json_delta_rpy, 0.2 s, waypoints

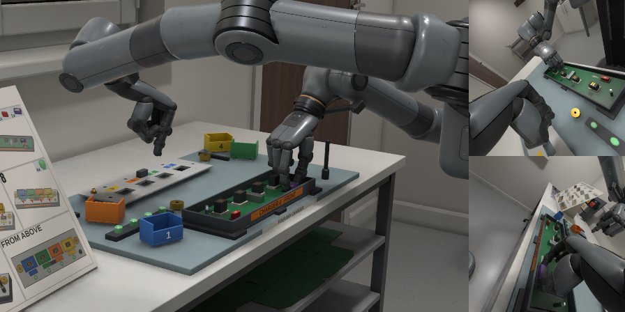R 444 -41 42, 1 3 -100, 29 96 3, 13, tips 16 26 123, 25 66 124, 6 45 63, -14 43 56. L 630 152 121, -1 -1 -100, 34 94 -1, 0, tips 24 -43 81, 23 -47 124, 6 -44 75, -13 -40 67. Base. Camera -139 1297 476, 45 -85 -26, -88 -48 4

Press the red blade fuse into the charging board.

{"right": {"position": {"x": 0.0, "y": -0.2, "z": -0.5}, "rotation": {"roll": 0.2, "pitch": 0.2, "yaw": 0.8}, "grip": 0.15, "thumb": {"thumb_x": 0.1, "thumb_y": -1.0, "thumb_z": 0.0}, "index": {"index_x": 0.0, "index_y": 1.0, "index_z": 0.0}, "middle": {"middle_x": 0.0, "middle_y": 0.0, "middle_z": -0.1}, "ring": {"ring_x": 0.1, "ring_y": 0.0, "ring_z": -0.1}}, "left": {"position": {"x": -0.3, "y": 0.4, "z": 0.3}, "thumb": {"thumb_x": 0.7, "thumb_y": -0.6, "thumb_z": -0.2}, "index": {"index_x": 0.0, "index_y": 0.2, "index_z": 0.0}, "middle": {"middle_x": 0.0, "middle_y": 0.1, "middle_z": 0.5}, "ring": {"ring_x": 0.1, "ring_y": 0.0, "ring_z": -0.1}}}
